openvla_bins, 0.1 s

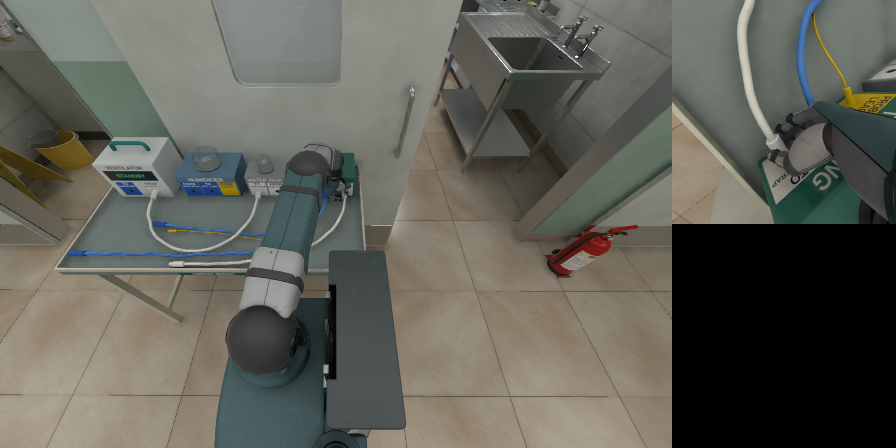R 36 -132 1128, 61 16 77, -75 43 51, 13, tips 21 35 123, 30 64 126, 3 64 123. Base. Head -90 54. Camera 884, 0 -58 -81

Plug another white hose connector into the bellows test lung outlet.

126 133 126 128 128 128 1 128 125 131 128 129 129 128 129 129 128 128 128 128 128
